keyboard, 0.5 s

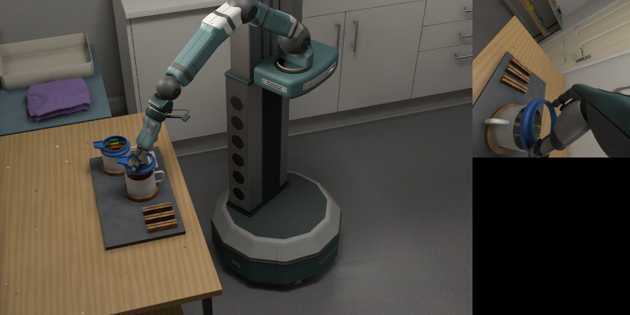R -320 1346 1707, -38 92 11, -28 0 -96, 57, tips 15 -2 125, 15 95 127, 6 45 63. Base. Camera 1496, -1 62 78, 100 2 0

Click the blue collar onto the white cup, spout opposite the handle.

> x15 B -66 -3 4.9
